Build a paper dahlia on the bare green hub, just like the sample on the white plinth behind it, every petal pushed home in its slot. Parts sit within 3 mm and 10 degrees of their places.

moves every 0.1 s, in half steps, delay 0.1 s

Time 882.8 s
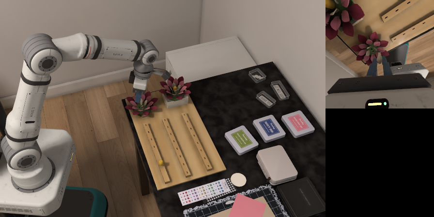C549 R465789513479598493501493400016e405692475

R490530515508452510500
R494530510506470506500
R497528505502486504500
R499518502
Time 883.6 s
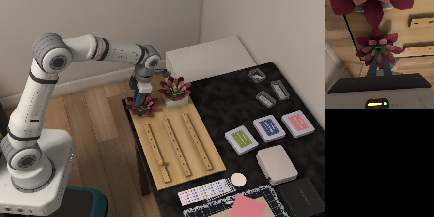C549 R463797516475596491532499405016e408695478

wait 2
R500502500501498503500
R502504501500498507500
R502506501
R500504500
R498504499
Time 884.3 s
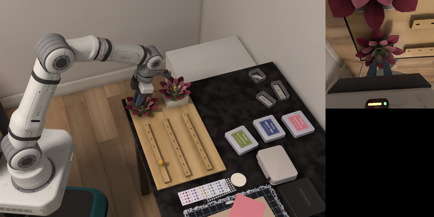C549 R464798516472595491533501406016e410696479

R500506500
hold
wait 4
R500502500
R498496499
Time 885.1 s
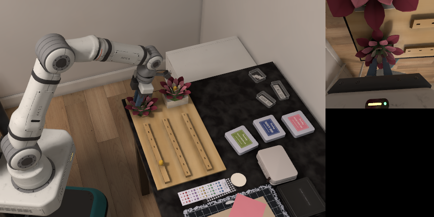C549 R464798516472595491533501406016e410696479

R498492499
R500492500
hold
R500498500
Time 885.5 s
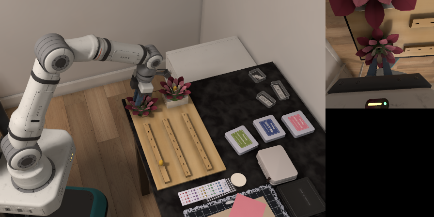C549 R463797516472595491533501406016e410696479

hold
hold
R503502499500500504500
R503504499499500506500
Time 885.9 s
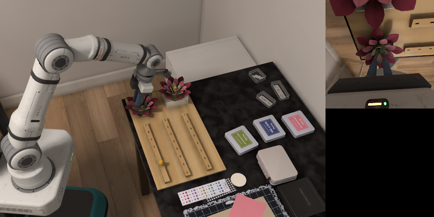C549 R463797516471595491533501406016e410696479

R503506499
R498506499
R498506499
hold
